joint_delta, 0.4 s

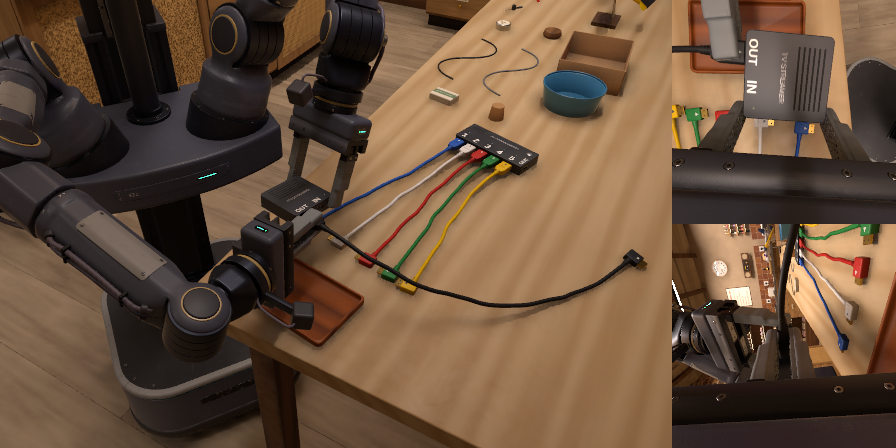R joints 0 83 33 42 29 89 -18, 531 129 109, -53 84 -9, 5 -7 -100, 10. L joints 24 21 31 108 -15 45 -56, 458 165 108, 16 -35 -92, -93 -38 -2, 74. Torso joints 435. Camera 1076 -88 616, -68 32 -66, 43 90 -1

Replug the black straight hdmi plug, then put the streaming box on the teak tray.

R495508502476505498506490 L503501505502507512490481
